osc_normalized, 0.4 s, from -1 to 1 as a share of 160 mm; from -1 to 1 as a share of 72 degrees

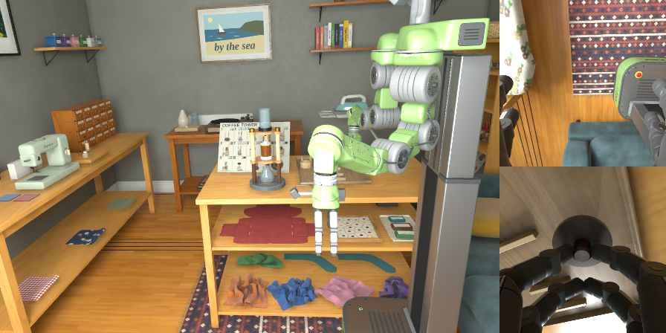R 148 -611 73, 9 24 -97, -95 30 -1, 13, tips 19 -15 146, 18 14 146, -18 7 143, -18 -6 143. L 346 496 200, 1 0 -100, 0 -100 0, 126, tips 18 74 147, 18 -74 147, -18 -74 147, -18 74 147. Base. Camera 394 1386 685, 15 -94 -31, -99 -14 -5

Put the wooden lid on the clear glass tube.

[0.419, 0.145, 0.392, 0.000, 0.003, -0.025, 1.00, 0.000, 0.047, -0.029, 0.000, -0.064, -0.035, 0.000, -0.064, -0.035, 0.000, 0.056, -0.035, 0.000, 0.000, 0.000, 0.000, 0.000, 0.000, -1.00, 0.000, 0.000, 0.000, 0.000, 0.000, 0.000, 0.000, 0.000, 0.000, 0.000, 0.000, 0.000, 0.000, 0.000, 0.000]
